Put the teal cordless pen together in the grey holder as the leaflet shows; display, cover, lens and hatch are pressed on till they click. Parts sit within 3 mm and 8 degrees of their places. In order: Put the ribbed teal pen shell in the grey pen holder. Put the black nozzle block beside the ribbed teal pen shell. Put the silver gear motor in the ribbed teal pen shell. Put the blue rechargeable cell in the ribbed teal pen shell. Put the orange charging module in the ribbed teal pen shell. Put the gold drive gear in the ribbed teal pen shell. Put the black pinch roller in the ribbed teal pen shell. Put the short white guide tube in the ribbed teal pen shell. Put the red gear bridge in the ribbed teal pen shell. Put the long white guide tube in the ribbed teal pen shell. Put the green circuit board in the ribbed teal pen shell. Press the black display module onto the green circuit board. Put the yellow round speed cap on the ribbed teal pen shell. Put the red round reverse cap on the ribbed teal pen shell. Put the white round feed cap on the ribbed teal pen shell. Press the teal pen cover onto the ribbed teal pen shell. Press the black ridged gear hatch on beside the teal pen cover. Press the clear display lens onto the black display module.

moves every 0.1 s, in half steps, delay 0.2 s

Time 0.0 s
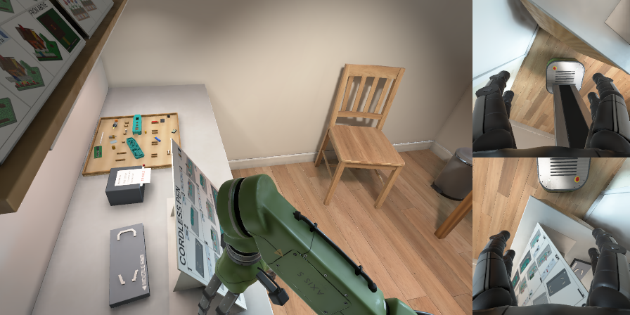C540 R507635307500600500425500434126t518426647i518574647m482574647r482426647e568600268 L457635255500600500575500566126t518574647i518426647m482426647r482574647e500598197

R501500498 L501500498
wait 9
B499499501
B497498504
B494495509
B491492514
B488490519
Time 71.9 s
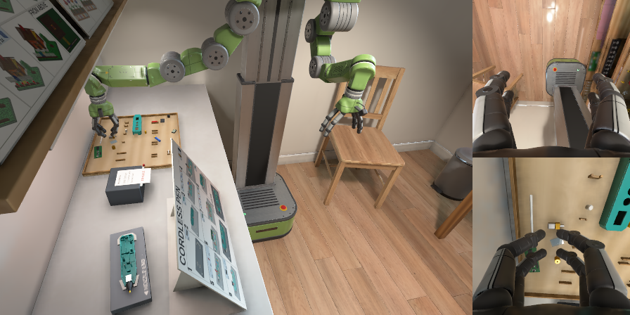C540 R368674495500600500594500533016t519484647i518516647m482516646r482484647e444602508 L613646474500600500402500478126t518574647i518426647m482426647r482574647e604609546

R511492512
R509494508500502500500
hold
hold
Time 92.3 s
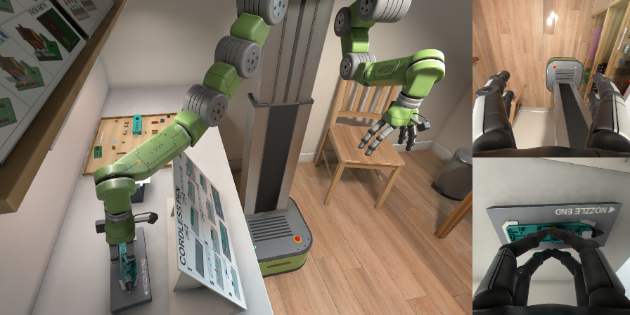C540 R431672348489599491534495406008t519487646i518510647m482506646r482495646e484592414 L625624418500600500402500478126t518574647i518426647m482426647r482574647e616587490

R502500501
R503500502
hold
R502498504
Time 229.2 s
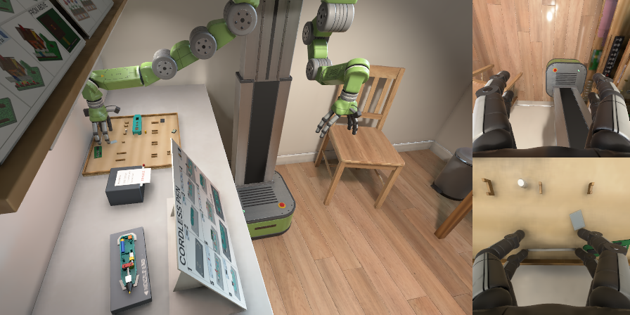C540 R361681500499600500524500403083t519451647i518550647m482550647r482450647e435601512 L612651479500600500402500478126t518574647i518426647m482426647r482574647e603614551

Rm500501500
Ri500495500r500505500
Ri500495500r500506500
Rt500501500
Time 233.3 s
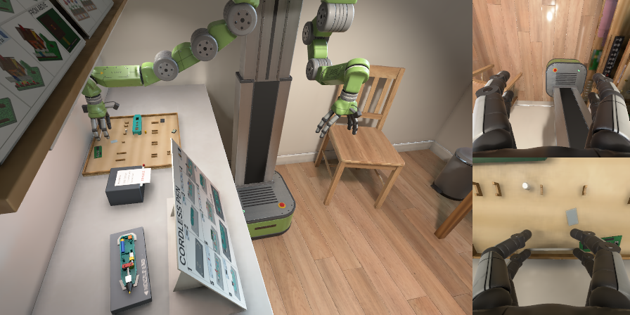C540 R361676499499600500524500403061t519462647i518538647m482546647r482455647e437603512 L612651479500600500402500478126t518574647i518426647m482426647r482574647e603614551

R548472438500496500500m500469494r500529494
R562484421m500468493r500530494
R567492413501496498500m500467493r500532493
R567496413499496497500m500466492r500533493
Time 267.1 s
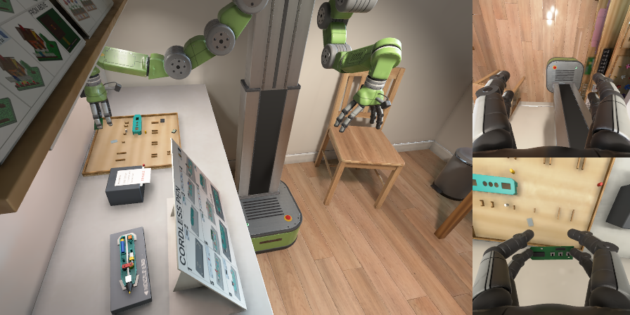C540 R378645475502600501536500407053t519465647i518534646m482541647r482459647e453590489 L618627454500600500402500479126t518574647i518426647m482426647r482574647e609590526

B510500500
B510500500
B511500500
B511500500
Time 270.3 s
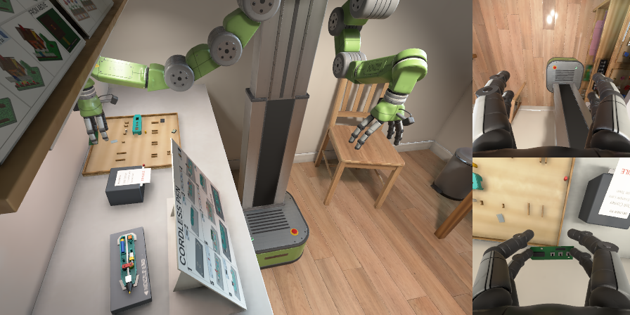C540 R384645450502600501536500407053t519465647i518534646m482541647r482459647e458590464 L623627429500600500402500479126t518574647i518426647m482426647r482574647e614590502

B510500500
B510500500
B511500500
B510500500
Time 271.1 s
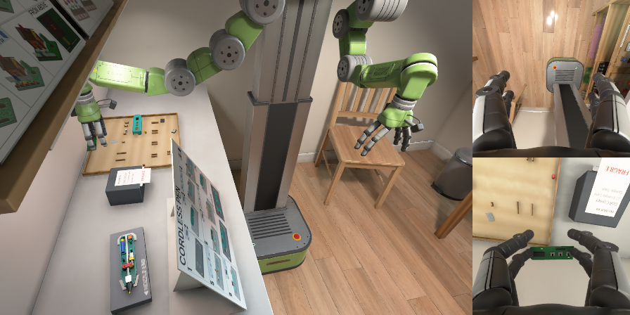C540 R386645442502600501536500407053t519465647i518534646m482541647r482459647e460590456 L625627421500600500402500479126t518574647i518426647m482426647r482574647e616590493

B504500500
B503500500
hold
hold
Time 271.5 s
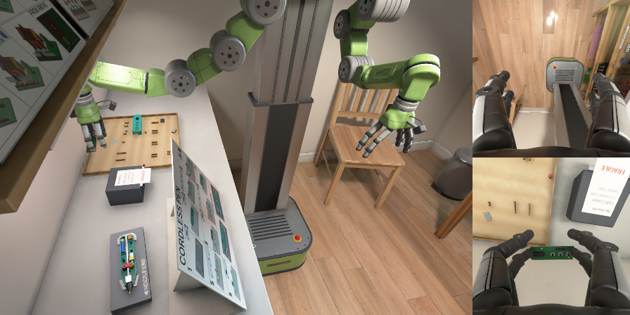C540 R386645440502600501536500407053t519465647i518534646m482541647r482459647e460590453 L625627419500600500402500479126t518574647i518426647m482426647r482574647e616590491

hold
hold
R515502481
R529508457
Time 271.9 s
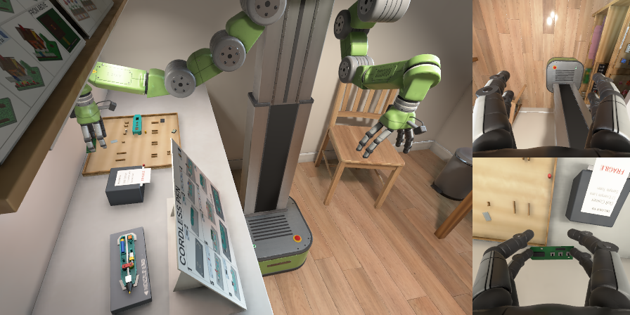C540 R386645440502600501536500407053t519465647i518534646m482541647r482459647e460590453 L625627419500600500402500479126t518574647i518426647m482426647r482574647e616590491

R543514437
R548514426
R554518418
R555518412
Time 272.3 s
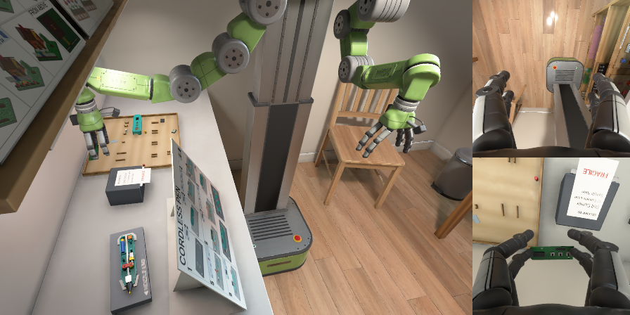C540 R392647430502600501536500407053t519465647i518534646m482541647r482459647e464593450 L625627419500600500402500479126t518574647i518426647m482426647r482574647e616590491

R557518408
R556518410
R558520411
R557518408497502501500
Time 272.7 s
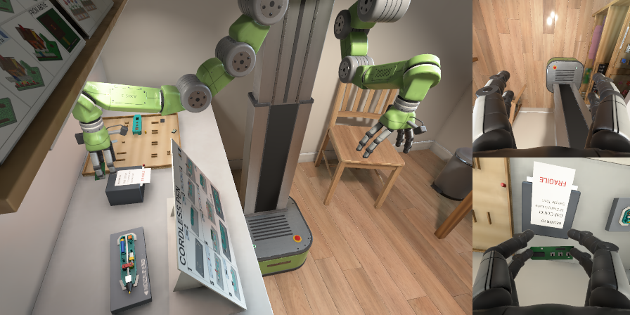C540 R404651411502600502536501407053t519465647i518534646m482541647r482459647e471598443 L625627419500600500402500479126t518574647i518426647m482426647r482574647e616590491

R557518408
R556518410
R556518410
R556518410
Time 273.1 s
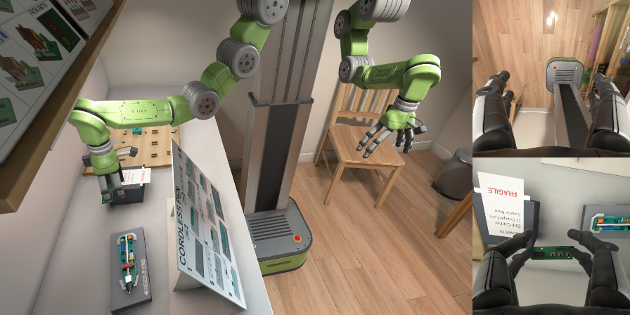C540 R414655394501600501535501406053t519465647i518534646m482541647r482459647e477599435 L625627419500600500402500479126t518574647i518426647m482426647r482574647e616590491

R554518413
R551520418
R545520427
R539520439
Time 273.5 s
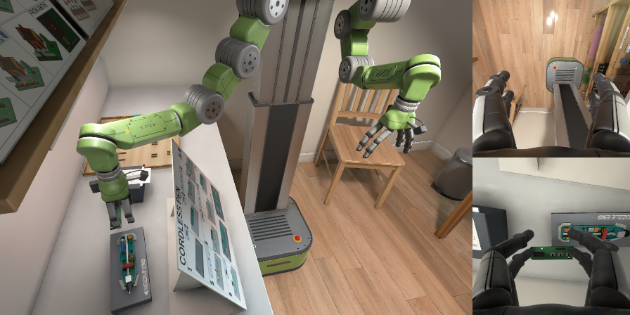C540 R427661372502600501535501406053t519465647i518534646m482541647r482459647e481598427 L625627418500600500402500479126t518574647i518426647m482426647r482574647e616590491

R530524455
R521528469497500501500
R510528485
R504524498
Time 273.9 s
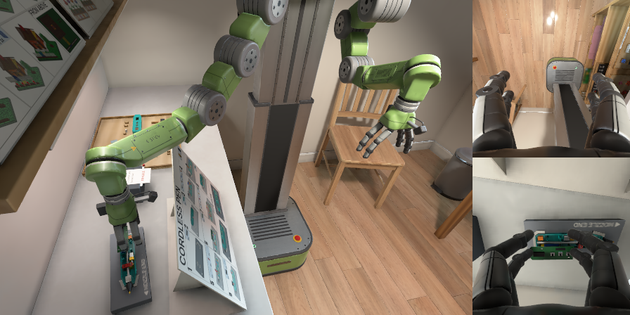C540 R434665360502600501535501406053t519465647i518534646m482541647r482459647e482594419 L625627418500600500402500479126t518574647i518426647m482426647r482574647e616590491

R502514504
R501502503
hold
hold
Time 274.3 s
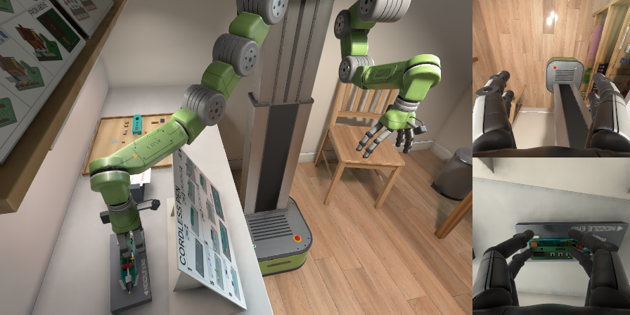C540 R435671358502600501535500406053t519465647i518534646m482541647r482459647e482593417 L625627419500600500402500479126t518574647i518426647m482426647r482574647e616590491

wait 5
R501498503
hold
R501496503
R501496503
hold
hold
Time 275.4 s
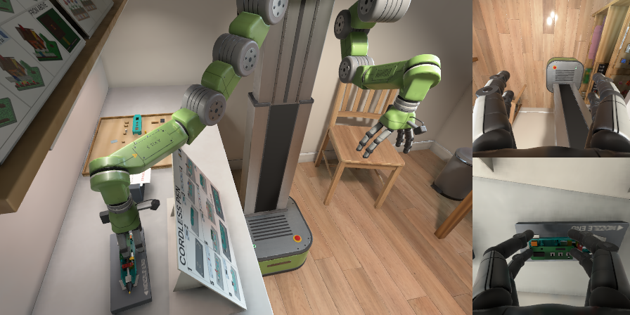C540 R435671358501600500535500406053t519465647i518534646m482541647r482459647e482593417 L625627419500600500402500479126t518574647i518426647m482426647r482574647e616590491

R502502504
R504506505
R502506504499500497500
hold
R501498503
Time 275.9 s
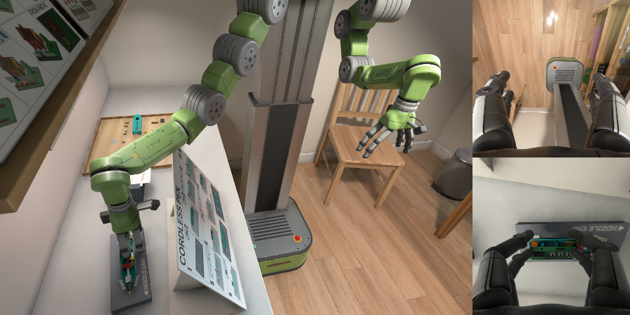C540 R435672359501600500535500406053t519465647i518534646m482541647r482459647e482594417 L625627419500600500402500479126t518574647i518426647m482426647r482574647e616590491

hold
hold
hold
R502500504
R502504504
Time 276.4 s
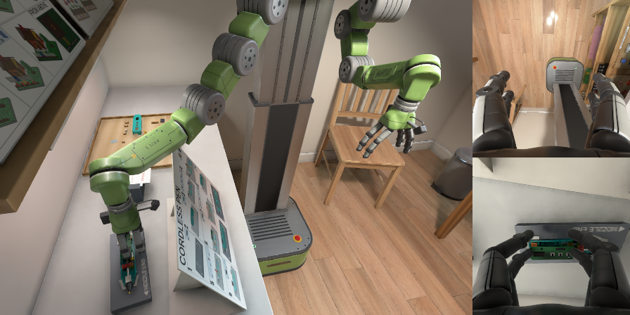C540 R435672359503600500535499406053t519465647i518534646m482541647r482459647e482593417 L625627419500600500402500479126t518574647i518426647m482426647r482574647e616590491

R501506503
R502504501
R502500501
hold
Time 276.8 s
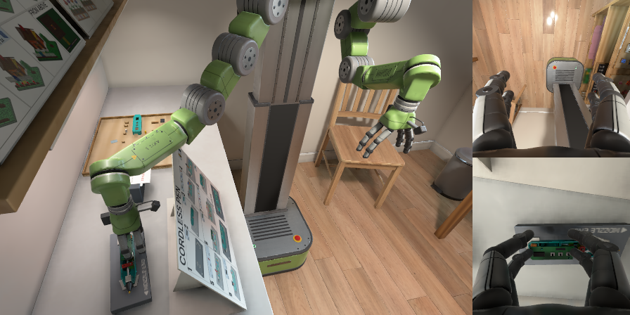C540 R435673359503600500535499406053t519465647i518534646m482541647r482459647e482593417 L625627419500600500402500479126t518574647i518426647m482426647r482574647e616590491

hold
hold
Rt500493500i500508500m500463489r500537489
Rt500488500i500513501m500468492r500533492
Ri500512500m500469492r500532492
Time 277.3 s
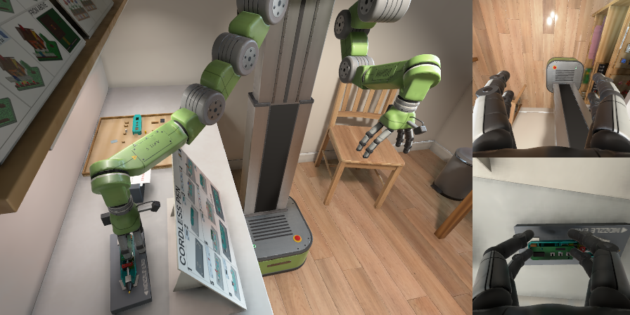C540 R435673359502600500535499406053t519465647i518534646m482541647r482459647e482593417 L625627419500600500402500479126t518574647i518426647m482426647r482574647e616590491

Ri500507500m500470492r500530492
Rm500471493
Rm500472493r500528493
Rm500473493r500527493
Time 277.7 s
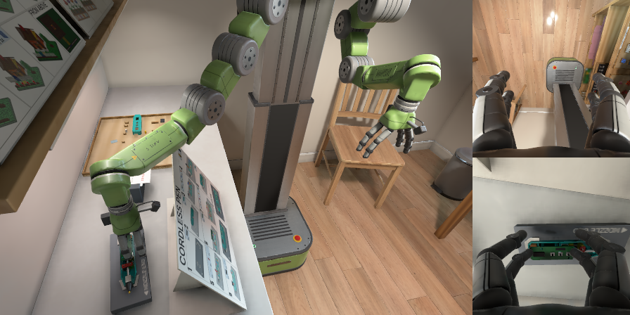C540 R435673359502600500535499406077t519454647i518546647m482541647r482459647e482593417 L625627419500600500402500479126t518574647i518426647m482426647r482574647e616590491

Rm500474493r500526493
Rm500475494r500525494
Rm500476494r500524494
Rm500477495r500523495
Rm500478495r500522495
Rm500479496r500521496
Rm500480496r500520496
Rm500481496r500519496
Rm500482497r500518497
Rm500483497r500517497
Rm500484497r500516498
Rm500485497r500515498
Rm500487498r500514498
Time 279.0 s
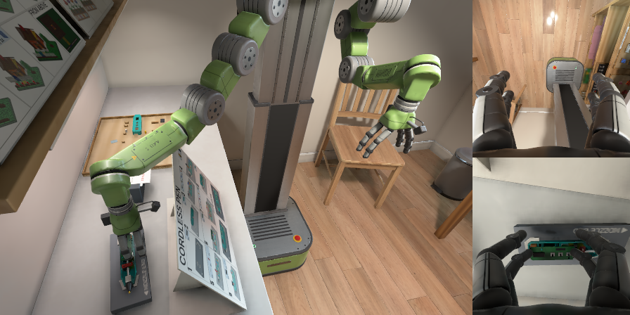C540 R435673359503600500535499406077t519454647i518547647m482541646r482459646e482593417 L625627419500600500402500479126t518574647i518426647m482426647r482574647e616590491

Rm500488498r500513498
Rr500512499
Rm500490499r500511499
Rm500491499r500510499
Rm500492499r500509499
Rm500493500r500508500
Rm500494500r500507500
Rm500495500r500505500
Rm500496500r500504500
Rm500497500r500503500
Rm500498500r500502500
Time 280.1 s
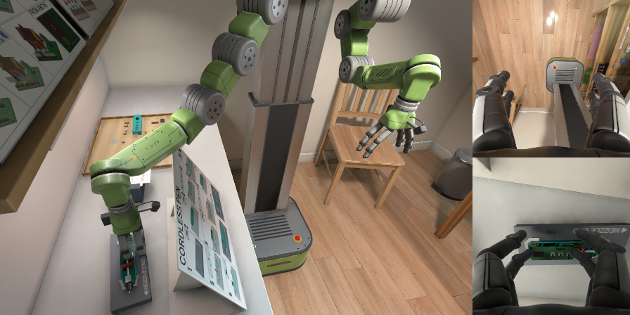C540 R435673359503600500535499406077t519454647i518547647m482541646r482459647e482593417 L625627419500600500402500479126t518574647i518426647m482426647r482574647e616590491

Rm500499500r500501500
R501496503m500501500r500499500
R501492503
R501486503m500503500r500497500
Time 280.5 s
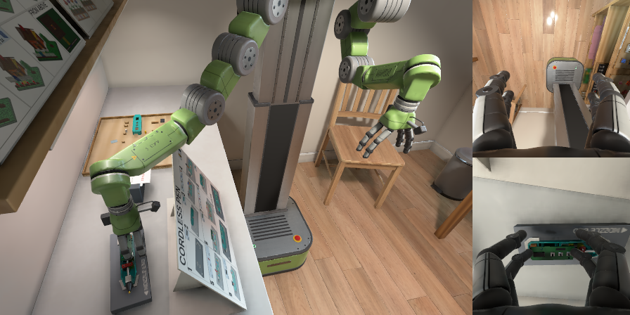C540 R435673359503600500535499406077t519454647i518547647m482541647r482459647e482593417 L625627419500600500402500479126t518574647i518426647m482426647r482574647e616590491

R503478502m500504500r500495500
R503480502m500504500
Rm500503500
hold
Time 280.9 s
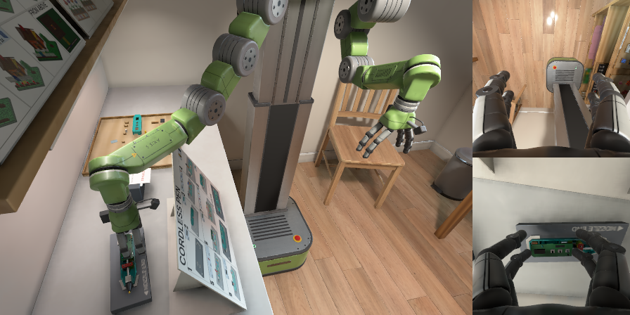C540 R435670359503600500535499406077t519454647i518547647m482544647r482456647e482594417 L625627418500600500402500479126t518574647i518426647m482426647r482574647e616590491

Rr500499500
hold
hold
R501474503t500506500i500495500m500494500r500506500
R502450504t500511500i500489500m500489500r500511500
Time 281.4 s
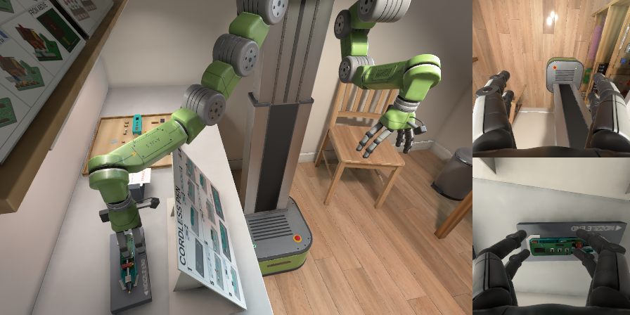C540 R435670359503600500535499406077t519454647i518547647m482546647r482454647e482594417 L625627418500600500402500479126t518574647i518426647m482426647r482574647e616590491

R502436504t500511500i500488500m500488500r500512500
R502434504t500512500i500488500m500488500r500512500
R502440501t500512500i500488500m500488500r500512500
R502454501t500512500i500488500m500488500r500512500
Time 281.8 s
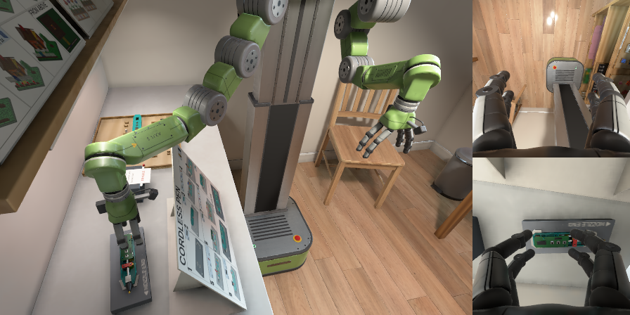C540 R435662359502600500535499406059t519463647i518538647m482537647r482462647e483595419 L625627418500600500402500479126t518574647i518426647m482426647r482574647e616590491

R502472501t500513500i500488500m500488500r500512500
Rt500506500i500489500m500493500r500507500
Rt500505500i500494500m500495500r500506500
Rt500503499i500498499m500498499r500503499
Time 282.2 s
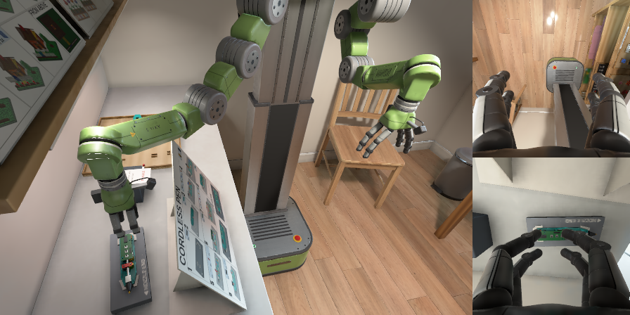C540 R435652359502600500535499406027t519480647i518523647m482522647r482478647e483594418 L625627419500600500402500479126t518574647i518426647m482426647r482574647e616590491

Rt500502500i500498500m500498500r500502500
Rt500503499i500496499m500496499r500504499 B493500500
R501496503t500506498i500491497m500492497r500508497 B482500500
Rt500501500i500499500m500499500r500501500 B468500500
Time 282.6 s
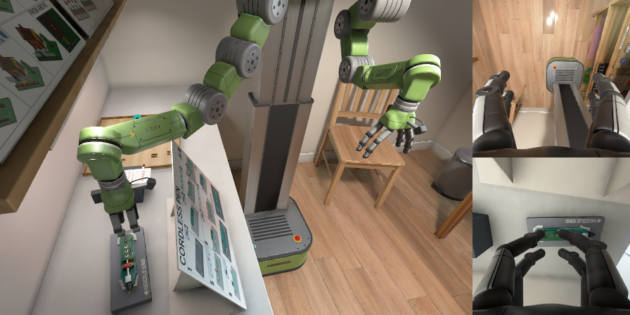C540 R435652359503600500535499406020t519483647i518518646m482519646r482482646e483593418 L625627418500600500402500479126t518574647i518426647m482426647r482574647e616590491

Rt500498501i500502501m500501501 B457500500
B447501500
B441501500
B437501499
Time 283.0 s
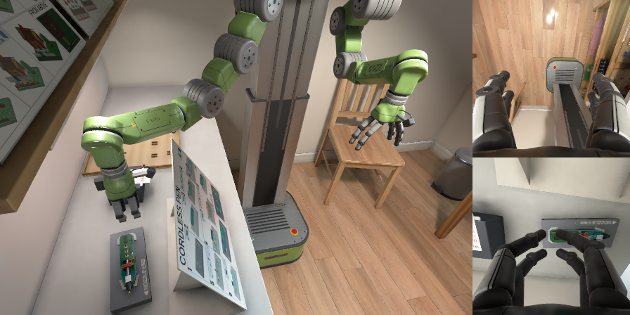C540 R433653369503600501535500406014t519485646i518515646m482516646r482485646e480594430 L623628429500600501402500479126t518574647i518426647m482426647r482574647e614590503

B437500499
B440500500
B446500500
B454501500
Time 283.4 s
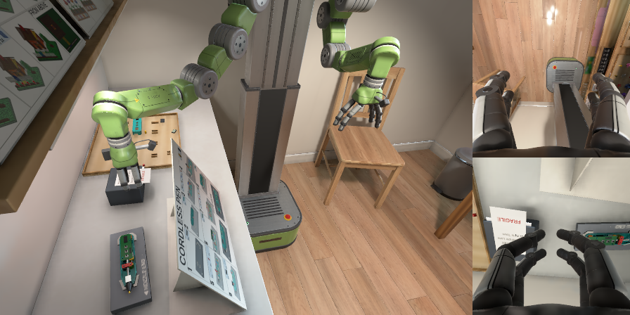C540 R427652400503600500535499406017t519484647i518517647m482517646r482483646e475593455 L616627459500600500402500479126t518574647i518426647m482426647r482574647e608590528

B464501500
B476500500
B489500500
hold
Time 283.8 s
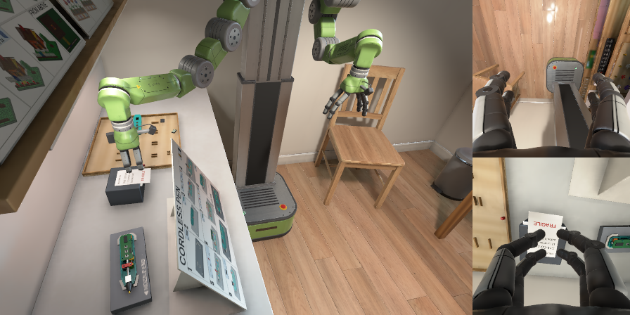C540 R423652416503600500535499406017t519484647i518517647m482517646r482483646e471593475 L613627476500600500402500479126t518574647i518426647m482426647r482574647e604590547

hold
hold
hold
hold
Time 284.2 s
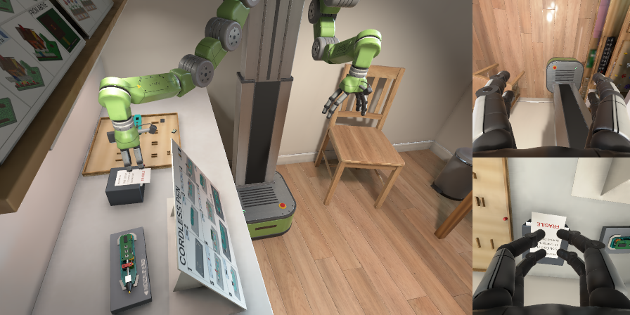C540 R423652418503600500535499406017t519484647i518517647m482517646r482483646e470593478 L613627477500600500402500479126t518574647i518426647m482426647r482574647e604590550

hold
hold
hold
hold
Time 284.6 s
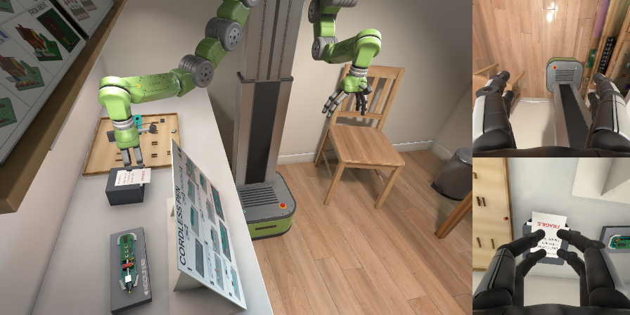C540 R423652419503600500535499406017t519484647i518517647m482517646r482483646e470593478 L612627478500600500402500479126t518574647i518426647m482426647r482574647e604590550

hold
R504502529500504500500
R506504559500508500500
R508510585499512502500
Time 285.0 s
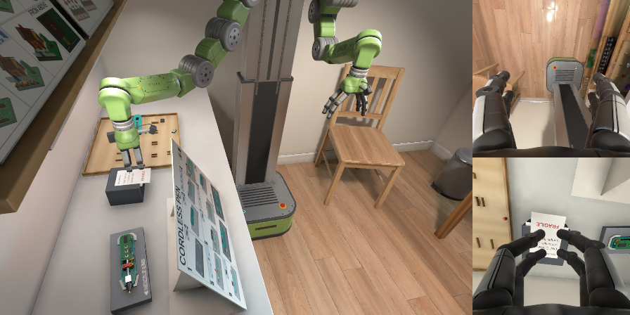C540 R423652418503600500535499406017t519484647i518517647m482517646r482483646e470593478 L613627478500600500402500479126t518574647i518426647m482426647r482574647e604590550

R509510598499514502500
R511514609500516500500
R510516613503518499500
R510518613503518499500
